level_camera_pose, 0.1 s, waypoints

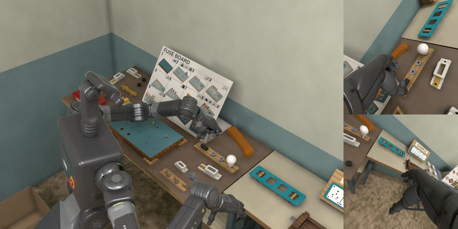R 195 1100 817, 0 100 0, 88 0 47, 96, tips 15 -12 123, 21 106 124, 4 106 125, -13 107 122, -28 104 102. L 182 1157 1296, -1 100 0, -96 -1 -26, 22, tips 16 -21 106, 17 -73 107, 6 -43 74, -10 -40 66, -21 -39 60. Base. Camera 1272, 1 62 79, 100 -1 0
R549775454500600500588500547096t500500500i500500500m500500500r500500500l500500500 L545789574499600500404499474022t500500500i500500500m500500500r500500500l500500500 B500500500

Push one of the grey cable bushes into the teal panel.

R548775454501600500588499547096 L561801565500600500404500472022 B500500499
